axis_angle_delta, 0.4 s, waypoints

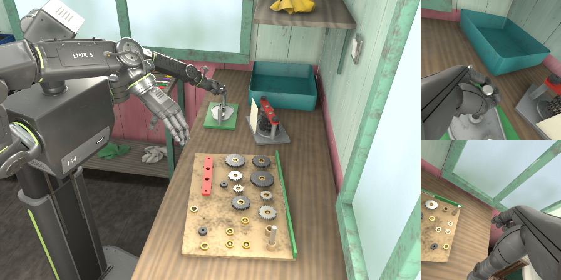R 424 8 416, 0 0 -100, 100 0 0, 81, tips 13 -10 103, 18 89 104, 3 90 105, -11 90 102, -24 88 86. L 217 773 113, 82 -9 -56, 5 -97 23, 0, tips 14 -42 102, 22 -41 102, 5 -38 52, -9 -36 47, -18 -35 43. Base. Camera 836 -567 883, -38 73 -57, 89 46 0

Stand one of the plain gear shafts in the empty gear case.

right position: 0.0 0.0 0.0
left position: 0.2 -0.1 0.0; rotation: -0.92 -0.13 -0.36 5.8; thumb: 0.7 -0.5 -0.2; index: -0.4 0.6 -0.3; middle: 0.0 0.0 0.0; ring: 0.0 0.1 0.0; little: 0.0 0.0 0.0
base: 0.0 0.0 0.0
